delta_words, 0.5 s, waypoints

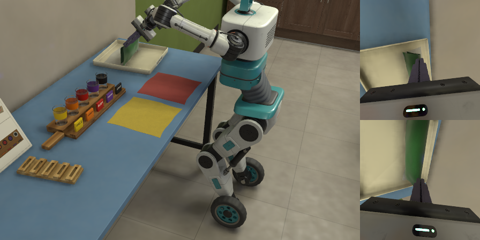R -195 835 2166, -68 71 20, -68 -71 20, 2. L -248 835 1983, -67 71 20, -68 -70 20, 2. Base. Camera 961, 2 55 83, 100 -4 0

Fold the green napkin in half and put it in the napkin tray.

R right 24 down 26 near 7 tipaway 0 close 2 L right 23 down 25 near 7 tipaway 0 close 2 B500500500
